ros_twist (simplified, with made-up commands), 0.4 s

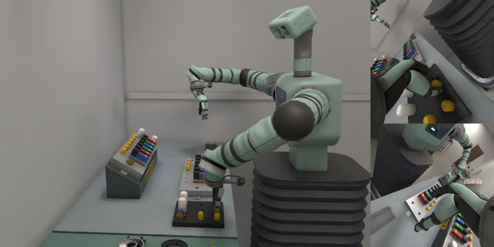R 376 -300 218, 0 0 -100, -28 96 0, 80, tips 13 -7 104, 18 86 105, 4 86 105. L 316 257 37, 0 0 -100, 0 100 0, 22, tips 13 -22 105, 18 -57 105, 4 -57 106. Base. Camera 344 1320 549, 7 -97 -22, -100 -7 0

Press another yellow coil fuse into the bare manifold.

right_twist: {linear: {x: 0.000, y: 0.000, z: 0.000}, angular: {x: 0.00, y: 0.00, z: 0.00}}
right_gripper: {position: 0.080}
right_thumb: {thumb_x: 0.000, thumb_y: 0.000, thumb_z: 0.000}
right_index: {index_x: 0.000, index_y: 0.000, index_z: 0.000}
right_middle: {middle_x: 0.000, middle_y: 0.000, middle_z: 0.000}
left_twist: {linear: {x: 0.002, y: 0.000, z: -0.007}, angular: {x: 0.00, y: 0.00, z: 0.00}}
left_gripper: {position: 0.000}
left_thumb: {thumb_x: 0.000, thumb_y: -0.012, thumb_z: 0.000}
left_index: {index_x: 0.000, index_y: 0.013, index_z: 0.000}
left_middle: {middle_x: 0.000, middle_y: 0.015, middle_z: 0.000}
cmd_vel: {linear: {x: 0.000, y: 0.000}, angular: {z: 0.000}}
